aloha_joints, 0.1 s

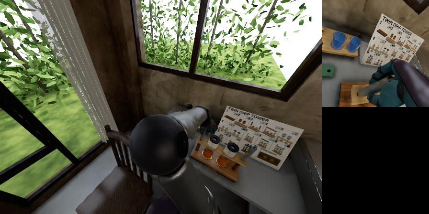R joints -60 25 -89 120 -1 34 50, 413 -185 995, 0 1 -100, 31 -95 -1, 14, tips 15 31 124, 23 60 125, 6 59 125, -10 43 56, -22 42 51. Torso joints 631. Base. Camera 27 142 1529, 78 -11 -62, -14 -99 0
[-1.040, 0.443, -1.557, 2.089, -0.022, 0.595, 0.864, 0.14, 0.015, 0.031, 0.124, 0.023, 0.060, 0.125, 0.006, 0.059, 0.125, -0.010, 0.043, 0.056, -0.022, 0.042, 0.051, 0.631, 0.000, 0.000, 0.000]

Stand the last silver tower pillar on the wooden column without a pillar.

[-0.997, 0.457, -1.509, 2.107, -0.008, 0.557, 0.868, 0.00, 0.016, 0.052, 0.116, 0.021, 0.048, 0.121, 0.006, 0.047, 0.120, -0.010, 0.043, 0.056, -0.021, 0.041, 0.052, 0.631, 0.000, 0.000, 0.000]
